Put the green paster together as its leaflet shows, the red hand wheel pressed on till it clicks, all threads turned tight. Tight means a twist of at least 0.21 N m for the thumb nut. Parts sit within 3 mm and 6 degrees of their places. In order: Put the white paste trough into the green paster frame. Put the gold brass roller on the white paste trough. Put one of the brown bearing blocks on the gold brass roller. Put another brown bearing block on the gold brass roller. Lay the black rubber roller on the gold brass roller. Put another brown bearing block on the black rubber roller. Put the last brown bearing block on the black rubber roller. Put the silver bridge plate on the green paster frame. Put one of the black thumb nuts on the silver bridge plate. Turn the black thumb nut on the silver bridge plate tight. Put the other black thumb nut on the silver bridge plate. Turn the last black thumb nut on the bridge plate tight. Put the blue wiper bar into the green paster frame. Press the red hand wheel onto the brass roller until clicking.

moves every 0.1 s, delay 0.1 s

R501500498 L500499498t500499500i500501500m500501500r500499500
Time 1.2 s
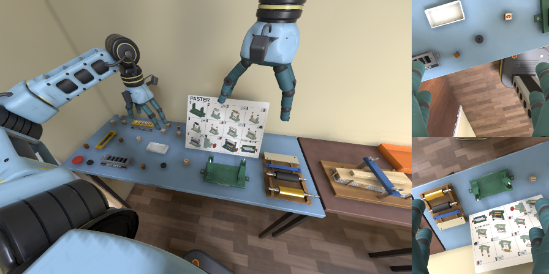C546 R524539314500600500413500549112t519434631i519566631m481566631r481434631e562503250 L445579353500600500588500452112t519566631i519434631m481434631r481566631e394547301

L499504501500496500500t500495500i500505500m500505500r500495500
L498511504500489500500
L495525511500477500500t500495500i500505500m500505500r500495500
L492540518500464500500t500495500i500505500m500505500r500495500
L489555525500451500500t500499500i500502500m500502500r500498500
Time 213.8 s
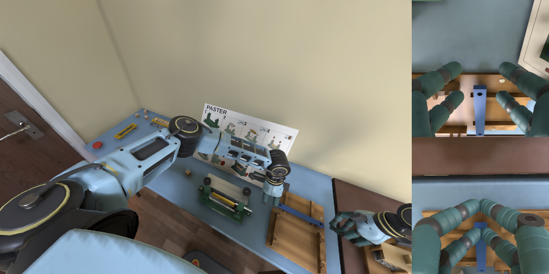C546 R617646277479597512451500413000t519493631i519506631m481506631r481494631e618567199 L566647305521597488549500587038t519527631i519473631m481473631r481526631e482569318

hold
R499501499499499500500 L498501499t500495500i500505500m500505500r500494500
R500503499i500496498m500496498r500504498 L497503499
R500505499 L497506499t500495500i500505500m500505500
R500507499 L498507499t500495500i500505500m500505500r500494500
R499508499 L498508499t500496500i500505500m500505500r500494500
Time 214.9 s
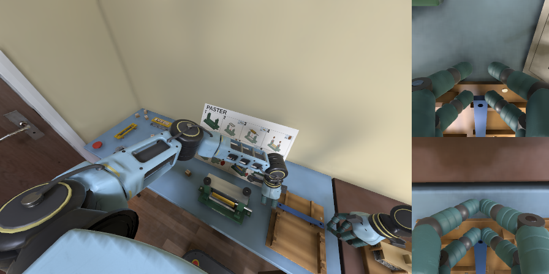C546 R617651277479597511452499412000t519493631i519506631m481507631r481494631e618569200 L566651305521597488549500587015t519515631i519485631m481485631r481512631e482571317

R498504500r500503498 L498505499t500496500i500505500m500505500r500494500
R498503500 L499503499t500496500i500505500m500505500r500494500
R497501500 L501501499t500495500i500505500m500505500
R495500501 L503500498t500495500i500505500m500505500
R493499502 L504499497t500495500i500505500m500505500
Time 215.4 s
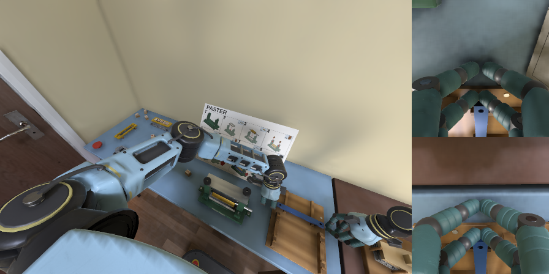C546 R617653277479597511452499412000t519493631i519506631m481506631r481493631e617569201 L566653305521597488549500587001t519509631i519492631m481491631r481505632e483572317

R493499503 L505499496t500498499i500504498m500505498r500495498
R494499502 L504499497t500492496i500514493m500515493r500485492
R495499502i500497498 L503499497t500497498i500506497m500507497r500493497
Rm500497498 Lt500497499
Li500505498
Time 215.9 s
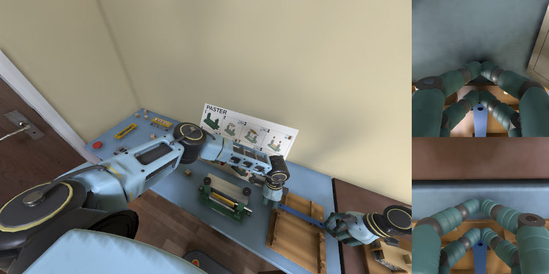C546 R615653278479597511452499413000t519493631i519506631m481506631r481493630e617570202 L568653304521597489549500587000t519506631i519494631m481493632r481505632e484573315

Lt500497499i500505498m500506497r500494497
hold
Lt500498499r500495497
hold
R496494501 L501493498499500499500i500504498m500505498
R496484501 L501484498
R496472501501499501500 L501472498m500505498e498484506
R496461502e503485494 L501461497r500495498
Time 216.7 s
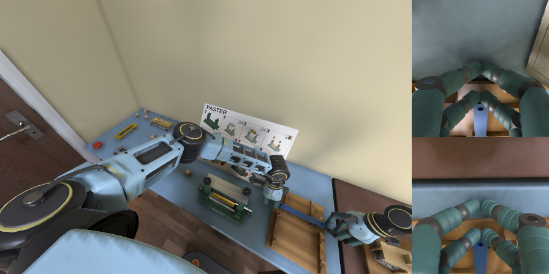C546 R615652278479597511452499413000t519493631i519506631m481507630r481494630e617569201 L568653304521597488549500587000t519507631i519494631m481493631r481506631e484572316

R494456499 L499456495499500498500
R492454494501499502500 L497454490
R485461483 L491461480499500498500m500504498
R478472468501499503500 L483472465499500497500r500496498
R471485455501500503500 L476485452498500497500
